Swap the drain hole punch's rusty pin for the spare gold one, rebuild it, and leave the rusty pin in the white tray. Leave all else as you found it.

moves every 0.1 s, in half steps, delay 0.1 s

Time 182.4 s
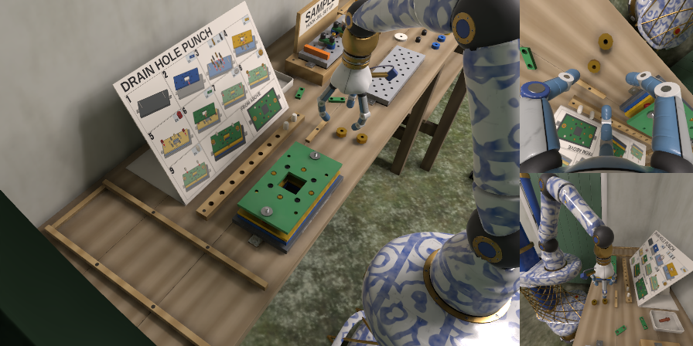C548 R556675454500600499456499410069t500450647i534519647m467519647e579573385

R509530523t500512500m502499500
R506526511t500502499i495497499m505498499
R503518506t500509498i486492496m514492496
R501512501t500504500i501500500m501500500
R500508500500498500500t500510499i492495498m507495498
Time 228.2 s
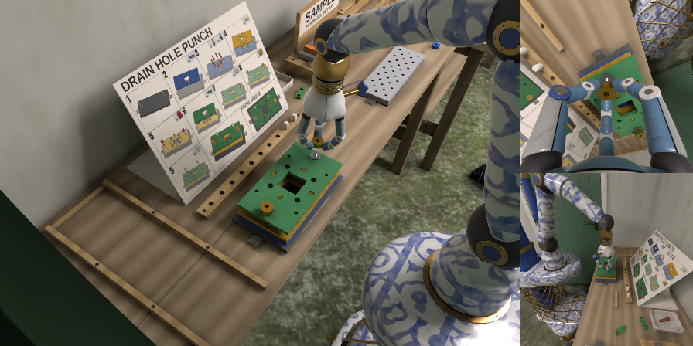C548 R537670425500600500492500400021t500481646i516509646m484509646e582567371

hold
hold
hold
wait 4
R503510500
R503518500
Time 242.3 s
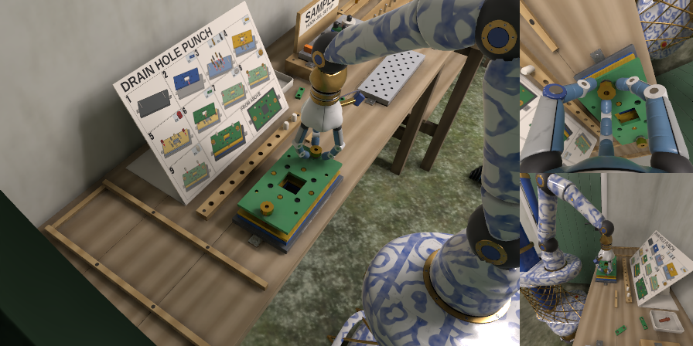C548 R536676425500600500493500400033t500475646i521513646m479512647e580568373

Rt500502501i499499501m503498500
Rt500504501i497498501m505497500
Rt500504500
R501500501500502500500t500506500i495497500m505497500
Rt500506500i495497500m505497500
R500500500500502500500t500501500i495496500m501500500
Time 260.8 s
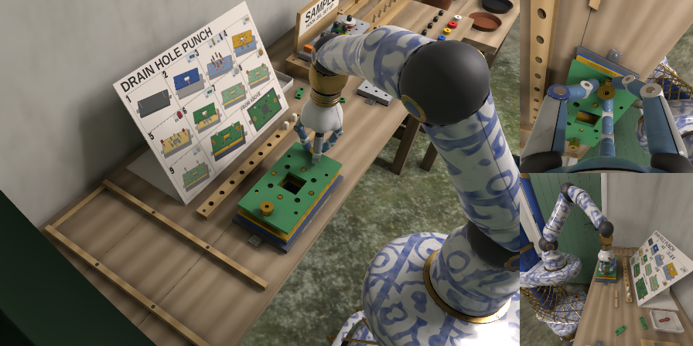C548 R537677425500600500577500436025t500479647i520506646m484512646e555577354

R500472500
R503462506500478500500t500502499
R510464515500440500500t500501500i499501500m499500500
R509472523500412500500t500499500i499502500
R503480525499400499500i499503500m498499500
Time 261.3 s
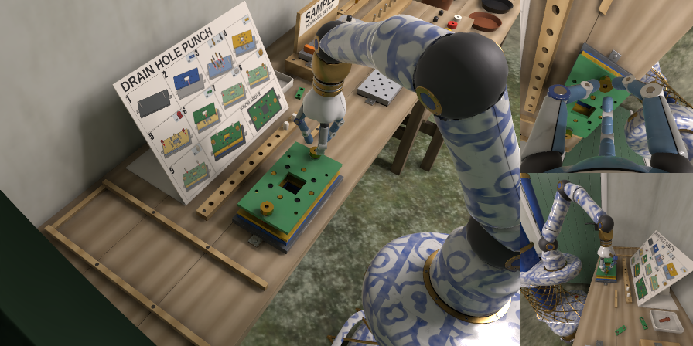C548 R538670426500600501589500454024t500480646i519507646m484512646e560574355

R492486528499396499500i500503500
R481492534500396500500i500502501
R474496538501398501500
R471500538500396500500
R471502536500396500500
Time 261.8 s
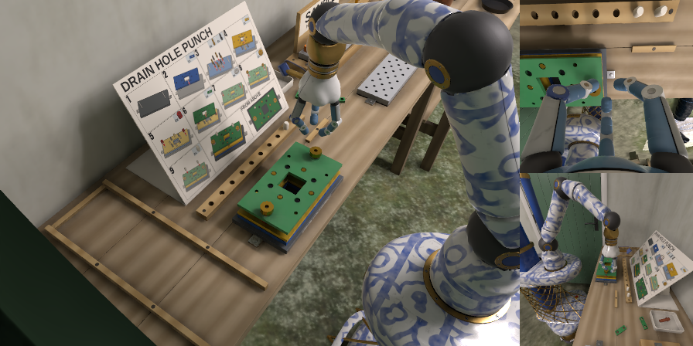C548 R534666435500600500588500548027t500479646i519510646m482511646e563573365

R471506536499396501500e486516537
R475506537500396503500e489516537
R478510537501396501500
R482512536500396500500
R483514534500396500500
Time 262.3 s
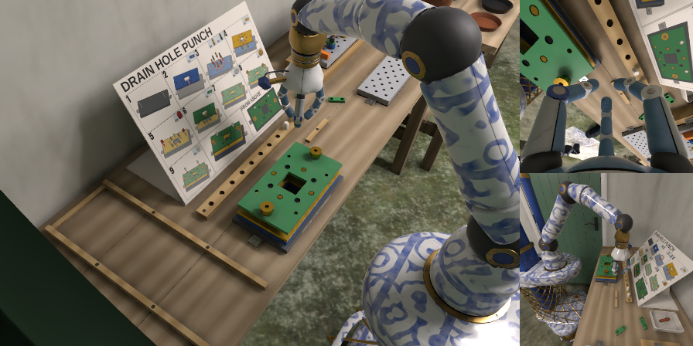C548 R527668445500600500506500600027t500479646i519510647m482511646e560578376

R488518535501396501500
R490520538501400501500
R490526538500398500500
R492530537500396500500
R495528531499410501500
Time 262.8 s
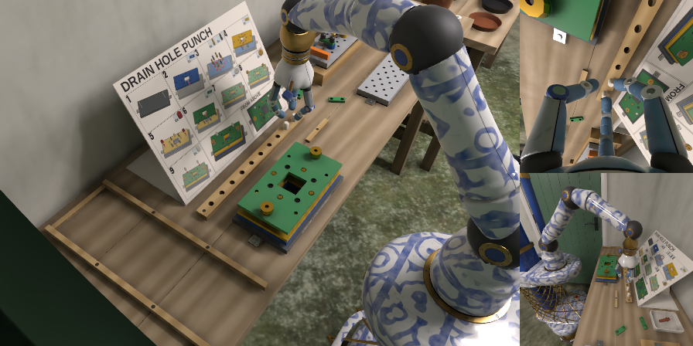C548 R523674455501600500420501560027t500479646i519510647m482511646e560584388

R497526523500432500500
R499522513501456501500
R499514504501482501500
R500508500
hold
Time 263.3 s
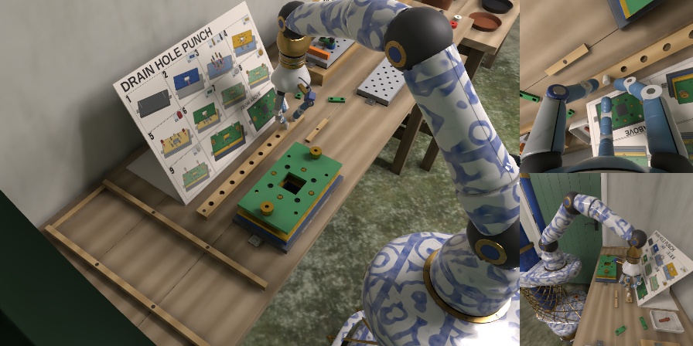C548 R523680461500600500400500509027t500479646i519510647m482511646e561588395

hold
hold
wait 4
R500510500
R501520501
R501526501
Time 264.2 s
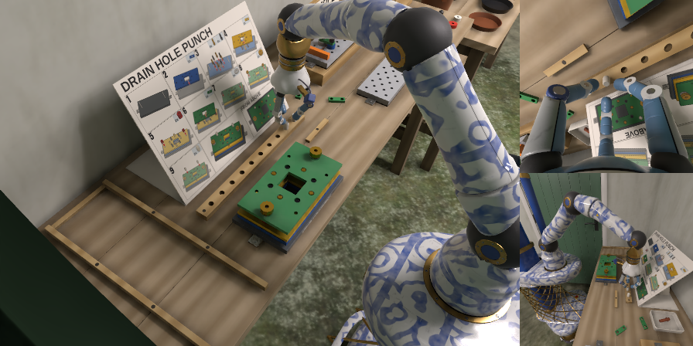C548 R522682461500600500400500509027t500479646i519510647m482511646e561589395

R500526500
R500520500
R500514500
hold
R500502500
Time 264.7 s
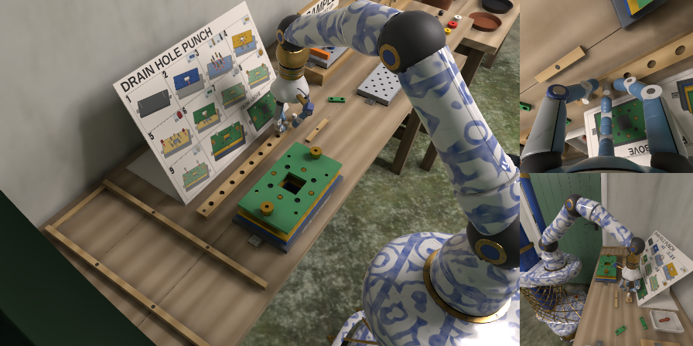C548 R523688461500600500400500509027t500479646i519510647m482511646e560591397

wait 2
Rt500502500i497499500m502499500
Rt500507500i492496500m507496500
Rt500502500i498499499m501499499
Rt500504498i494496497m506496497
Rt500502500i497498500m503498500
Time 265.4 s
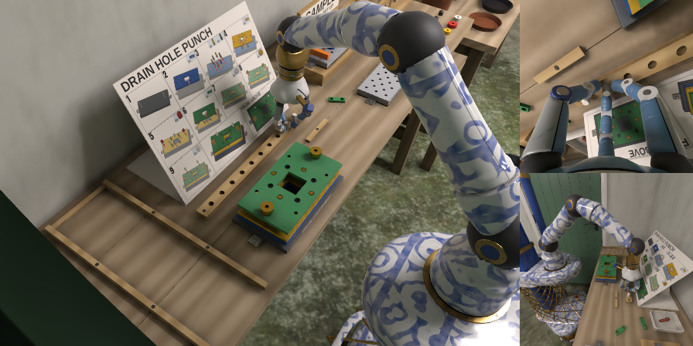C548 R523688461500600500400500509017t500483646i514508647m485509646e560591397

Rt500503501m502499501
Rm501499502
Rt500504500i497499500m498501500
Rt500502499i496498498m503498498
Rt500505497i491495495m509495495
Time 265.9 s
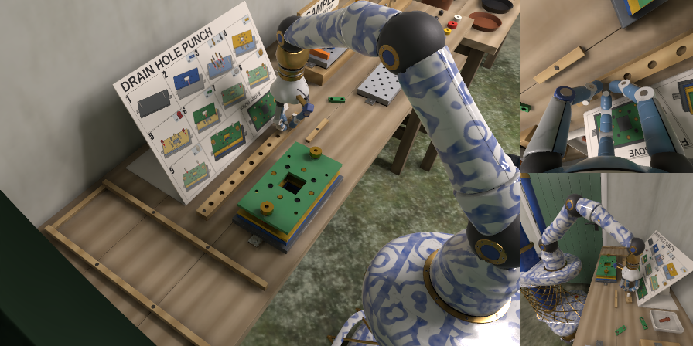C548 R522688461500600500400500509012t500486647i512507647m487507647e560591397

Rt500508495i487492492m514492493
Rt500509495
R500498500t500505497i492496495m508496496
R501488499500496500500
R501472499500492500500
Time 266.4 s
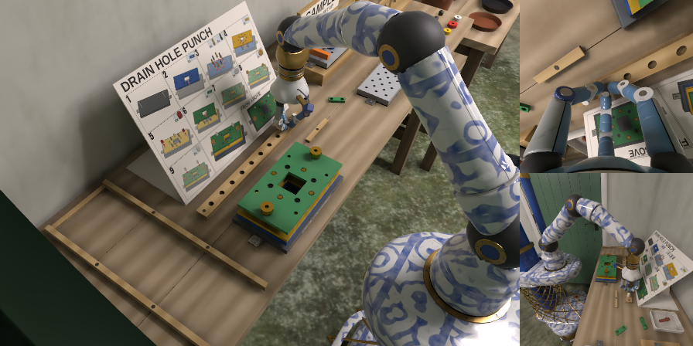C548 R522688461500600500400500509009t500487646i510506646m488506646e560591397

R501450493500484500500i492496496
R500434480500476500500e512470473
R500434452500470500500
R498446425499466499500t500507497i491495495m509496495
R498466408499466499500t500508497i490494494m511495494
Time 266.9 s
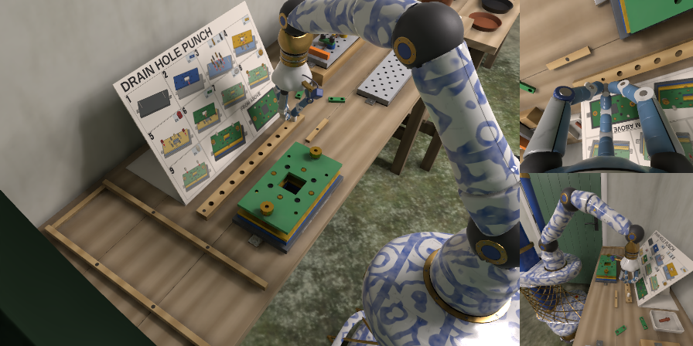C548 R522674455500600501400500491009t500487645i510506646m488506646e564583390

R498486400499468499500t500509496i488493493m512494493
R498496402499472499500
R498500417499476499500
R499502441499482499500
R500504463497490500500
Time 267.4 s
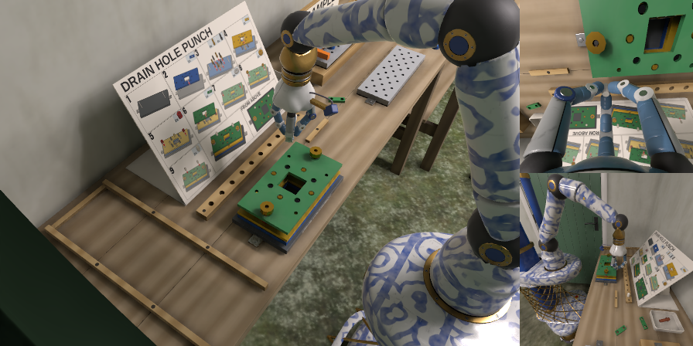C548 R522670430500600501407500463009t500487646i510505646m489506645e572572375

R498508482497496500500t500507497i490494495m510495495
R499508493t500505498i492496496m508496497
hold
R500502500m508496496
hold
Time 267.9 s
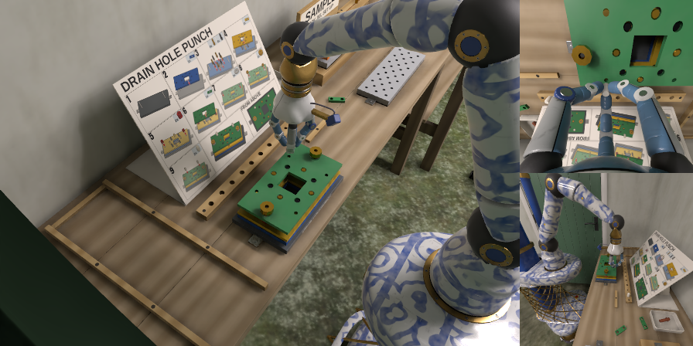C548 R522671425500600500409500459009t500487646i510506646m488506646e573571374

hold
hold
hold
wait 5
R500510500
R500520500
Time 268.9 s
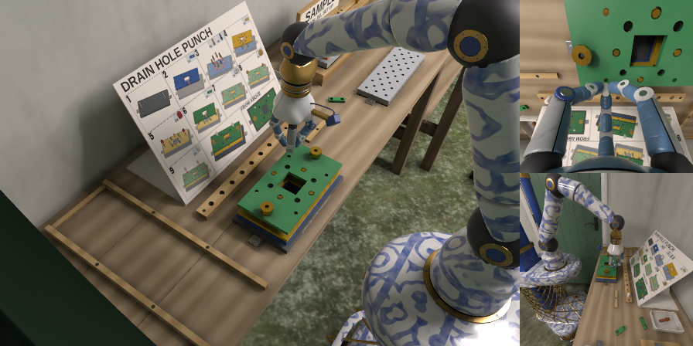C548 R522672425500600500409500459009t500487646i510506646m488506646e572571374

R500520500
R501514499
R501512499
R500512500
hold
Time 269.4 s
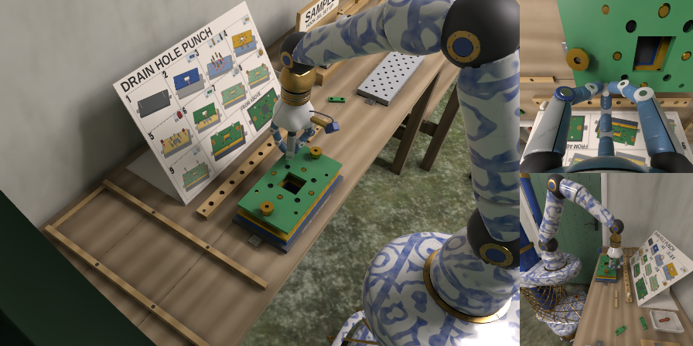C548 R522677425500600500409500459009t500487646i510506646m488506646e571572375

R500502500
Rt500507497i491495495m509495495
Rt500506497i492496496m507495496
Rt500505498i494496497m506496497
R500502500500498500500t500501499i498499499m502499499
Rt500499500i501500500m500501500
Rt500498500i501501500m499501500
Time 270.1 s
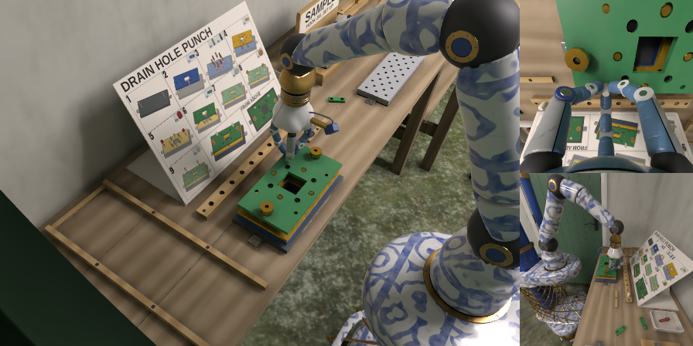C548 R522677425500600500409500458010t500486646i511506646m488506646e571572375

R501500501t500498500i502501500m498501500
Rt500498500i502501500m498501500
Rt500495500i506504500m495503500
Rt500495500
R500496500
R499482499
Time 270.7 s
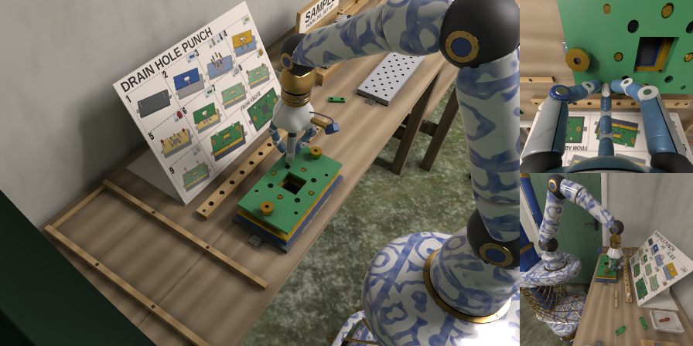C548 R522677425500600500409500458021t500481646i516509646m484509646e571572375

R500466500500502500500
R503448508500508500500i501501500
R504440524500516500500m499501500
R499464555500524500500
R494494589500528500500
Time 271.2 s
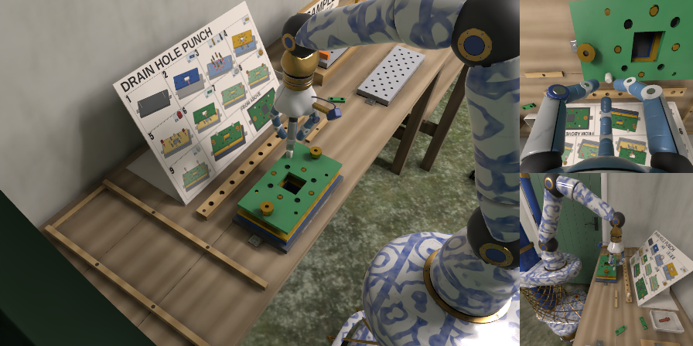C548 R522666427500600500407500464026t500479646i518511646m482510646e574571373

R495516602500530500500
R502524600500530500500
R514530597500530500500
R522538595503530500500
R525542580503526500500
